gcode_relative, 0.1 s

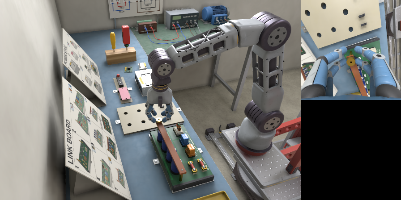R 807 -48 99, -2 -7 -100, -96 29 0, 17, tips 18 -16 146, 18 17 147, -18 19 147, -18 -19 147. Base. Camera 1037 591 715, -23 -75 -62, -96 29 0

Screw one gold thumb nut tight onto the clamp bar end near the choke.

G91 G1 X-2.5 Y1.5 Z0.0 A0.0 B0.0 C-9.1 S0.0
M100 (thumb) 0.0 10.2 -5.1
M100 (index) 0.0 -14.8 -8.2
M100 (middle) 0.0 -14.5 -8.4
M100 (ring) 0.0 14.8 -9.0
